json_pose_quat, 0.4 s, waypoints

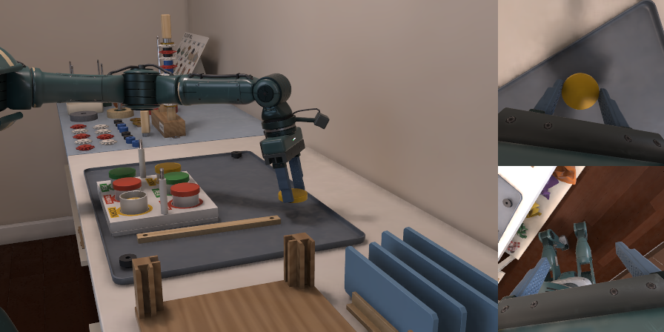R 269 -175 296, -1 0 -100, 0 -100 0, 110. L 634 380 55, 21 -2 -98, -14 -99 -1, 59. Base. Camera 860 -734 448, -26 92 -29, 96 27 -2
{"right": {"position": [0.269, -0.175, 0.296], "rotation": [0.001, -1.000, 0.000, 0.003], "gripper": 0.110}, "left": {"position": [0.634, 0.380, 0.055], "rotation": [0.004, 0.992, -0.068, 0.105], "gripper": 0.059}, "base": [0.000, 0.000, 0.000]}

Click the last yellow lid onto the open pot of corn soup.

{"left": {"position": [0.495, 0.325, 0.125], "rotation": [0.025, 0.964, -0.247, 0.101], "gripper": 0.051}}
